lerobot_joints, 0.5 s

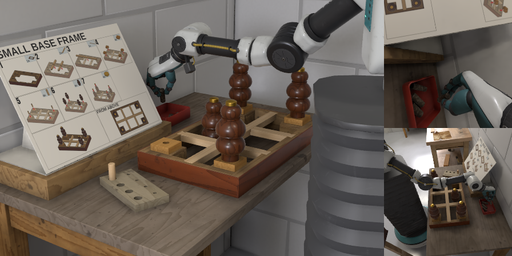R joints 37 32 52 22 -47 -38, 583 -589 96, 8 -46 -88, 98 17 0, 7, tips 15 35 124, 24 57 126, 6 57 125, -10 43 56, -22 42 51. Torso joints 404. Base. Camera 198 1011 566, 17 -93 -34, -98 -18 -1
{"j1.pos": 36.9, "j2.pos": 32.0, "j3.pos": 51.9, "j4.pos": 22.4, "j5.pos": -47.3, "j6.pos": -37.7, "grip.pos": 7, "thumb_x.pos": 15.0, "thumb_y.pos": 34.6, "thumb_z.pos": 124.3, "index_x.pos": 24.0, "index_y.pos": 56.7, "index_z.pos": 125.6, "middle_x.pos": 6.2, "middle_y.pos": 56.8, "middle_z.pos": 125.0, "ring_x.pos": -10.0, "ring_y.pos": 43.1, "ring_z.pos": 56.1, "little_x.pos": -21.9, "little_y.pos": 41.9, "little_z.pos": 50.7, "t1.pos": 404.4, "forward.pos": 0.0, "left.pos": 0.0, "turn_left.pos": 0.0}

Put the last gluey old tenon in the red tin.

{"j1.pos": 40.5, "j2.pos": 30.1, "j3.pos": 38.7, "j4.pos": 24.1, "j5.pos": -38.0, "j6.pos": -43.6, "grip.pos": 0, "thumb_x.pos": 17.4, "thumb_y.pos": 48.8, "thumb_z.pos": 119.9, "index_x.pos": 21.7, "index_y.pos": 47.3, "index_z.pos": 122.4, "middle_x.pos": 5.8, "middle_y.pos": 50.8, "middle_z.pos": 122.2, "ring_x.pos": -10.1, "ring_y.pos": 43.3, "ring_z.pos": 56.0, "little_x.pos": -21.3, "little_y.pos": 41.5, "little_z.pos": 51.2, "t1.pos": 404.4, "forward.pos": 0.1, "left.pos": 0.0, "turn_left.pos": 0.0}
